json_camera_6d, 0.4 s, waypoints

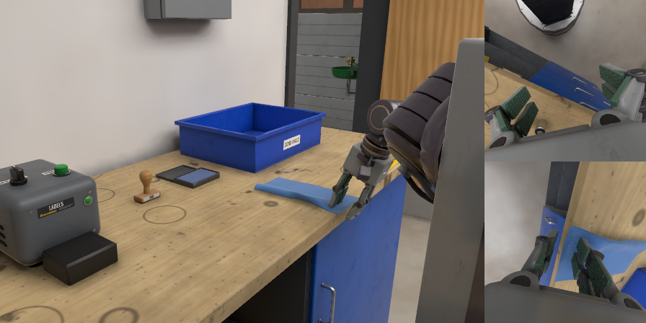R 241 99 982, -28 82 50, -71 -53 46, 37. L -213 224 211, 0 95 31, 14 31 -94, 112. Camera 413, 0 -95 -31
{"right": {"position": [0.241, 0.099, 0.982], "rotation": [-0.642, 0.233, -0.730, -0.715, -0.526, 0.460], "gripper": 0.037}, "left": {"position": [-0.213, 0.224, 0.211], "rotation": [0.991, -0.041, 0.129, 0.135, 0.309, -0.941], "gripper": 0.112}}

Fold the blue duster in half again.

{"right": {"position": [0.242, 0.100, 0.982], "rotation": [-0.636, 0.235, -0.735, -0.692, -0.595, 0.409], "gripper": 0.013}, "left": {"position": [-0.213, 0.223, 0.212], "rotation": [0.991, -0.039, 0.129, 0.135, 0.310, -0.941], "gripper": 0.112}}
